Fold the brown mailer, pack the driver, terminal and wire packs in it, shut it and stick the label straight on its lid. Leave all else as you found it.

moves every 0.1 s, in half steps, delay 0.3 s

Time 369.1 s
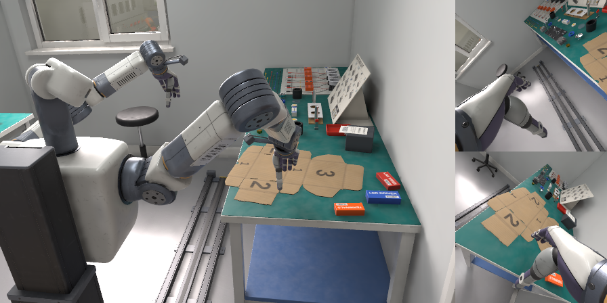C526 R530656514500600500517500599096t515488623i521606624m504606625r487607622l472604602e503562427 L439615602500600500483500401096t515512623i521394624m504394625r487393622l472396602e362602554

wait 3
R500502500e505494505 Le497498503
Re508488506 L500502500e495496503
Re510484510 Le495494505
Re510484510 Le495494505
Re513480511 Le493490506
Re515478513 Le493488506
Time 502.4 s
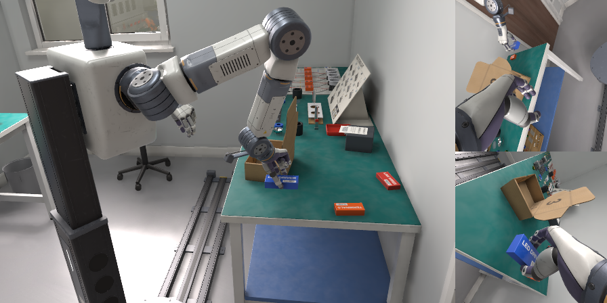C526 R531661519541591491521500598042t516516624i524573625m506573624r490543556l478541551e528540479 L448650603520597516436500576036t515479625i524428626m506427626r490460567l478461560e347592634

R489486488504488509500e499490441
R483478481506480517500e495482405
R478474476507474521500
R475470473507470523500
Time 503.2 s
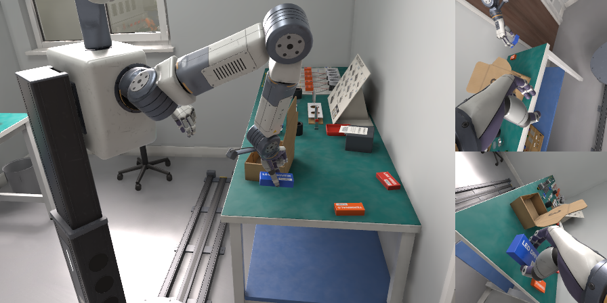C526 R526656514527596503501496600042t515516624i524573625m506573624r490543556l478541551e526536457 L448650603520597516436500576036t515479625i524428626m506427626r490460567l478461560e347591634

R479474472507472523500e434604357
R474474477507470523500e448582409
R473472482507468523500
R475472481507468523500
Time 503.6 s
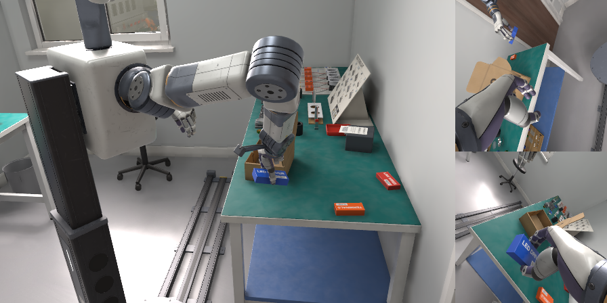C526 R521650509511599512482490598042t515516624i524573625m506573624r490543556l478541551e515547424 L448650603520597516436500576036t515479625i524428626m506427626r490460567l478461560e347591634

R477470479508468525500
R477472479507470523500
R478474483504476519500
R482486504500490510500
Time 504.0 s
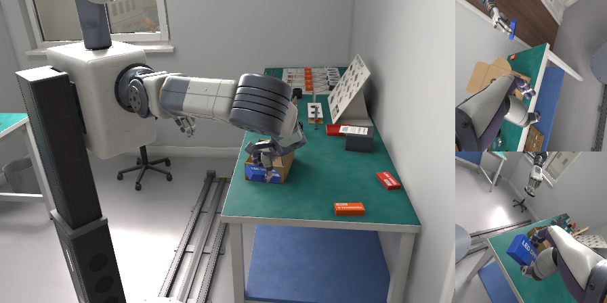C526 R515645505492598518464480591042t515516624i524573625m506573624r490543556l478541551e507559411 L448650603520597516436500576036t515479625i524428626m506427626r490460567l478461560e347591634

R486498530498506498500
R489510550493520489500
R493514557492528483500
R495512559494528481500
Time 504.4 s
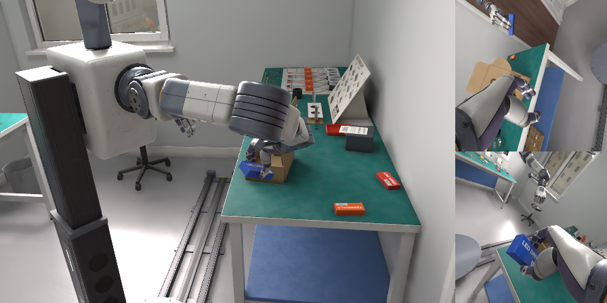C526 R510641504480596519455474585042t515516624i524573625m506573624r490543556l478541551e507561410 L448650603520597516436500576036t515479625i524428626m506427626r490460567l478461560e347591634

R497510556494528481500
R497512556494528481500
R497514558494530481500
R496516563494530481500
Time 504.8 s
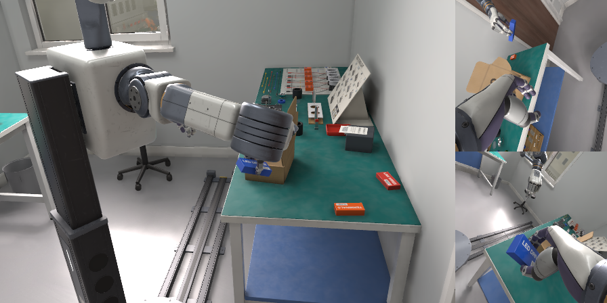C526 R509644515494598516468482593042t515516624i524573625m506573624r490543556l478541551e507571410 L448650603520597516436500576036t515479625i524428626m506427626r490460567l478461560e347591634

R497514566493532479500
R497516568491532478500
R497516568491534478500
R497516568491534478500
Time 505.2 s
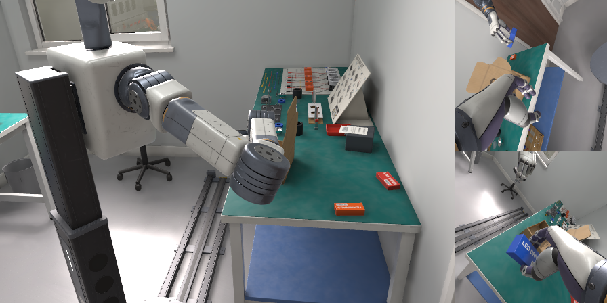C526 R509647526509599511485490598042t515516624i524573625m506573624r490543556l478541551e506595414 L448650603520597516436500576036t515479625i524428626m506427626r490460567l478461560e347591634

R497516566493532477500
R497516566493532477500
R497518566491532479500
R496516564491530479500
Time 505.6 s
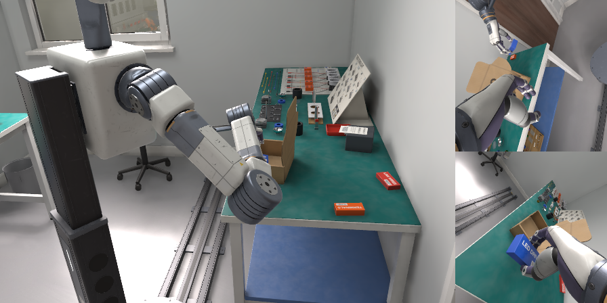C526 R509650540525597501507497600042t515516624i524573625m506573624r490543556l478541551e505620433 L448650603519597516436500576036t515479625i524428626m506427626r490460567l478461560e347591634

R496512552492524483500
R498508535495518487500
R500504516
hold
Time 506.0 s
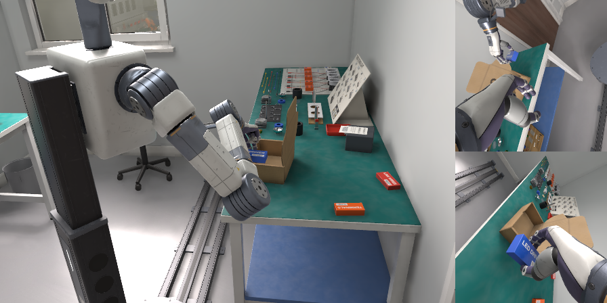C526 R509653552537592489528500596042t515516624i524573625m506573624r490543556l478541551e501635456 L448650603519597516436500576036t515479625i524428626m506427626r490460567l478461560e347591634

hold
hold
R505502511
R512504526
